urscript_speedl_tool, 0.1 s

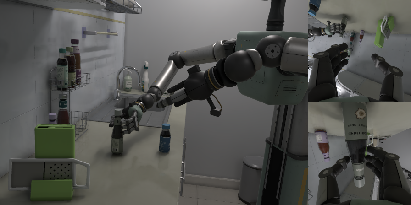R -123 380 1178, -44 28 -85, 89 -1 -46, 38, tips 0 -33 145, 23 25 147, 0 22 147, -23 23 147. L 55 183 836, -67 52 52, -54 14 -83, 60, tips 0 40 145, 23 -37 146, 0 -38 147, -23 -38 146. Base. Camera 502, 1 22 97, 100 -6 0

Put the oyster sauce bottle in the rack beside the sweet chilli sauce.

speedl(in_tool([0.001, -0.001, 0.004, 0.00, 0.00, 0.00]), a=5) # right
rq_move(218) # right
set_thumb([0.000, 0.032, 0.001]) # right
set_index([0.000, 0.000, 0.000]) # right
set_middle([0.000, 0.018, 0.001]) # right
set_ring([0.000, 0.016, 0.001]) # right
speedl(in_tool([0.000, 0.003, 0.002, 0.00, 0.00, 0.00]), a=5) # left
rq_move(134) # left
set_thumb([0.000, 0.000, 0.000]) # left
set_index([0.000, 0.000, 0.000]) # left
set_middle([0.000, 0.000, 0.000]) # left
set_ring([0.000, 0.000, 0.000]) # left
set_base([0.000, 0.000, 0.00])
